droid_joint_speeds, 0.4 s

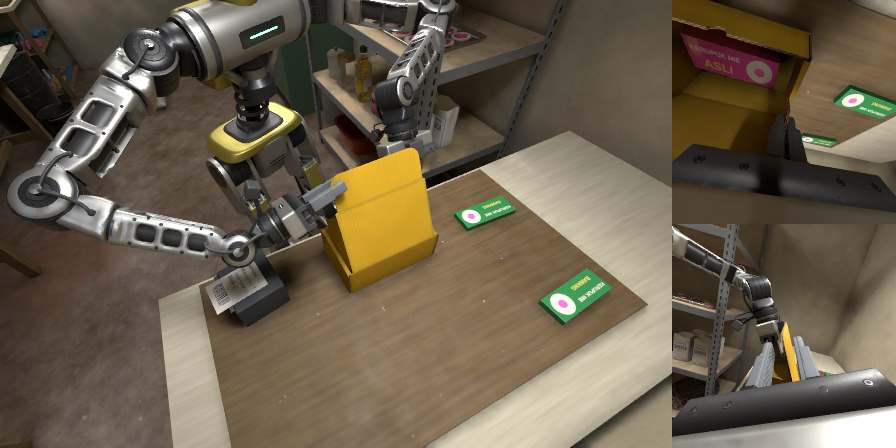R joints 50 67 -81 105 20 46 13, 420 -130 261, 28 94 18, 82 -33 47, 28. L joints 82 30 -98 106 -128 65 65, 495 41 162, 48 -19 -86, 35 93 -1, 2. Torso joints 436. Base. Camera 728 -429 662, -47 44 -77, 74 67 -7

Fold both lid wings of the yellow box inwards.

[0.00, -0.01, 0.00, 0.00, 0.00, -0.01, 0.00, 0.74, 0.00, 0.00, 0.00, -0.01, 0.01, -0.01, -0.01, 1.00, 0.000, 0.000, 0.000, 0.000]
